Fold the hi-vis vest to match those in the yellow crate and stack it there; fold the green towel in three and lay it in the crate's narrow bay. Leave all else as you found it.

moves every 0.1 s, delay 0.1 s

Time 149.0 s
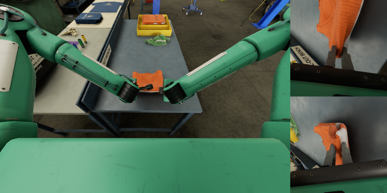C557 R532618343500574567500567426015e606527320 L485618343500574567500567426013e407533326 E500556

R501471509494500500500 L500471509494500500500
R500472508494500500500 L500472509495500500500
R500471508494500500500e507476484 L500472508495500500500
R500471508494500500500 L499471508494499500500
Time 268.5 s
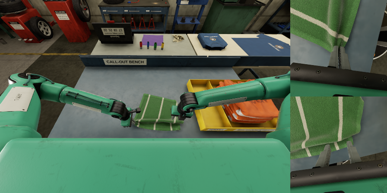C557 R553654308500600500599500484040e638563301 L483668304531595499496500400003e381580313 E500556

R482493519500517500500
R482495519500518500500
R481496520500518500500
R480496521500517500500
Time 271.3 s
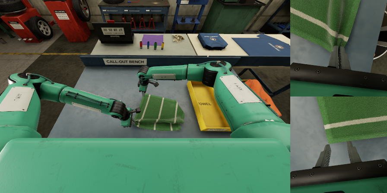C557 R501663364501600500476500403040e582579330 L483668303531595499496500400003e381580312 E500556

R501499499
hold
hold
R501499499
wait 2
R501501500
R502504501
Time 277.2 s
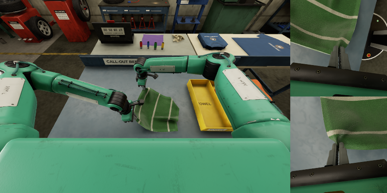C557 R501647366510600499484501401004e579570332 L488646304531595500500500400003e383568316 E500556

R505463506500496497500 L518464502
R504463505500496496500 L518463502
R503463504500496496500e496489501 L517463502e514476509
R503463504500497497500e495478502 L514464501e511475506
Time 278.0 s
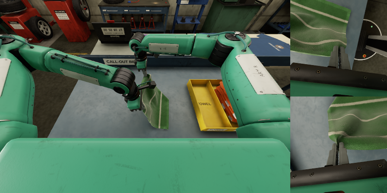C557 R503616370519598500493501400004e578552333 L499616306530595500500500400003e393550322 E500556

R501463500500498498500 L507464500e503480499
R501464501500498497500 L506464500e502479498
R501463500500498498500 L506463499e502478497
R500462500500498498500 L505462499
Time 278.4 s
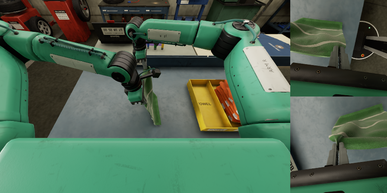C557 R503601371522598499496500400004e576543332 L502601307530595500499500400003e395540322 E500556

R500464499499498498500e490476497 L505463499
R500466500499498497500e490470494 L504465499
R500470499500498498500e491475495 L503470499
R501476499e494482496 L502476499
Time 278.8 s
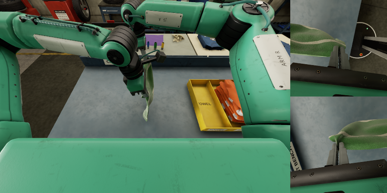C557 R503586371525597499498499400004e573532331 L503585307530595500499500400003e396531321 E500556

R501482499500499499500e494487497 L501483499
Re495492498 L501490499
R500496499
hold
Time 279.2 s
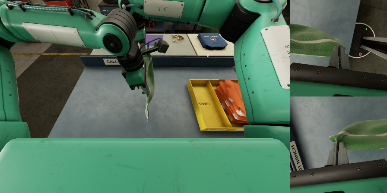C557 R503580371526597499499499400004e572526329 L503579307530595500499500400003e396527320 E500556

hold
hold
hold
hold
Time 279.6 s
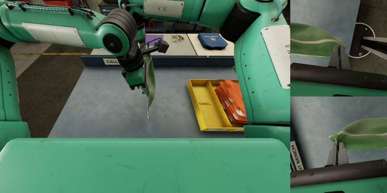C557 R503580371526597499499499400004e572526329 L503580307530595500499500400003e396527319 E500556

L502499498
hold
hold
hold
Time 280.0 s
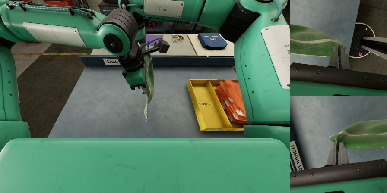C557 R503580371526597499499499400004e572526329 L504580307530595500499500400003e396527320 E500556

hold
hold
hold
hold
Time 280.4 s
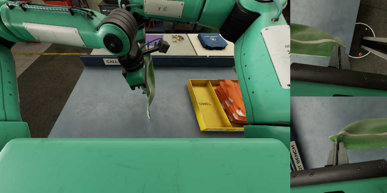C557 R503580371526597499499499400004e572526329 L504580307530595500499500400003e396527320 E500556

hold
hold
hold
hold
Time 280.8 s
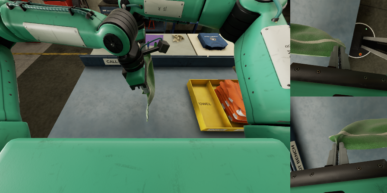C557 R503580371526597499499499400004e572526329 L504580307530595500499500400003e396527320 E500556

hold
hold
hold
hold
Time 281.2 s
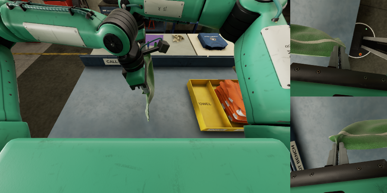C557 R503580371526597499499499400004e572526329 L504580307530595500499500400003e396527320 E500556

hold
hold
hold
hold
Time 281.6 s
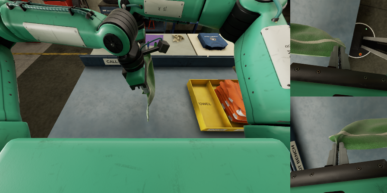C557 R503580371526597499499499400004e572526329 L504580307530595500499500400003e396527320 E500556

hold
hold
hold
hold
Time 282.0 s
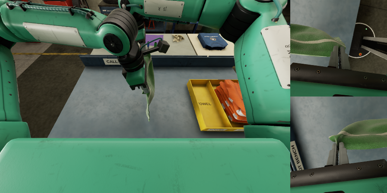C557 R503580371526597499499499400004e572526329 L504580307530595500499500400003e396527320 E500556

hold
hold
hold
hold
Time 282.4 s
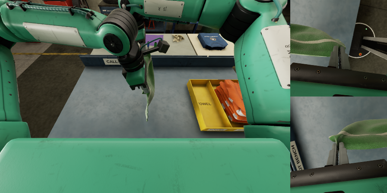C557 R503580371526597499499499400004e572526329 L504580307530595500499500400003e396527320 E500556

hold
hold
hold
hold
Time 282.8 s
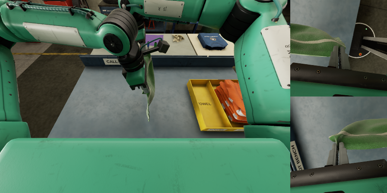C557 R503580371526597499499499400004e572526329 L504580307530595500499500400003e396527320 E500556

hold
hold
hold
hold
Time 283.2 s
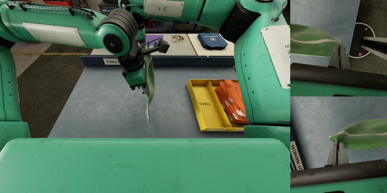C557 R503580371526597499499499400004e572526329 L504580307530595500499500400003e396527320 E500556

hold
hold
hold
hold
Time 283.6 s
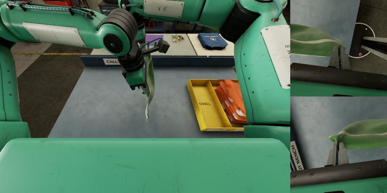C557 R503580371526597499499499400004e572526329 L504580307530595500499500400003e396527320 E500556

R495501499 L494501499
R489503499 L487503499500499499500
R483505499 L480506498
R481507499501499500500 L479508498
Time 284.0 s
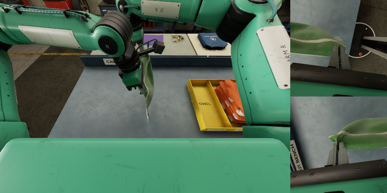C557 R500581371526597499499499400004e569526329 L500581307531595500500500400003e393529318 E500556

R486510499 L486511499
R496513499 L495514499
R508518499 L507518499
R517521499 L516521499e514508511
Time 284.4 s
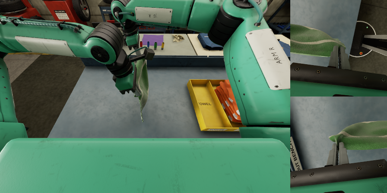C557 R496586371526596500500500400004e565529330 L495586307531595500500500400003e387533316 E500556

R521521499 L521522499e519509514
R521521499 L521522499e521509514
R519520498 L520520498
R519519499 L519519498
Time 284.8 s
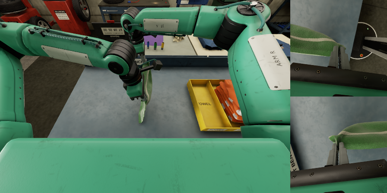C557 R503596371526597500500500400004e571533331 L503596307531595500500500400003e394536321 E500556

R519518499 L519519499
R520518499 L520519499
R521518499 L520518499
R521518499 L521517499
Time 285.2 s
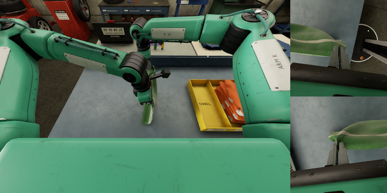C557 R511604371526597500500500400004e579537331 L511604307531595500500500400003e404541326 E500556

R520517499 L521517499
R520517499 L521518499
R521517499 L520518499e521510507
R521517499 L520517499
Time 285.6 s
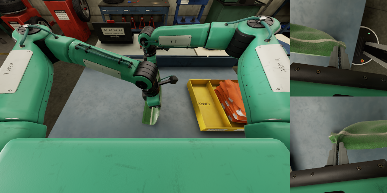C557 R520612371526597500500500400004e586541330 L520612307531595500500500400003e414545330 E500556

R520517499 L520517498
R520518499 L520518498
R520518499 L520518499
R520517499 L520518499
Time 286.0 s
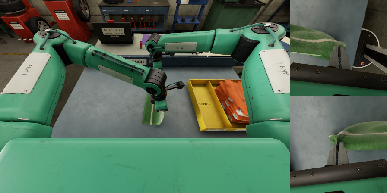C557 R528620371526597500500500400004e593544329 L528619307531595500500500400003e423550333 E500556

R519517498 L519518499
R519518499 L519517499
R519518499 L519517499
R519518499 L519518499
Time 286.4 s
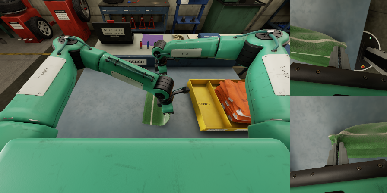C557 R537628371526597500500500400004e599548327 L537627307531595499500499400003e432556334 E500556

R519518499 L519518499e521511500
R519517499 L519518499
R519517499e510507496 L519517498
R519518499e509505496 L519518498
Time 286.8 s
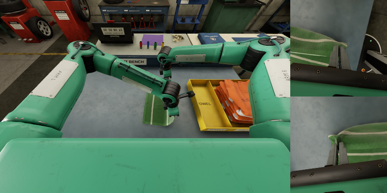C557 R545636371526597500500500400004e605552325 L545635307531595499500499400003e441560334 E500556

R519517499e509508496 L518518499
R519517499 L518518499
R517515500 L517515499
R515514499 L515514499
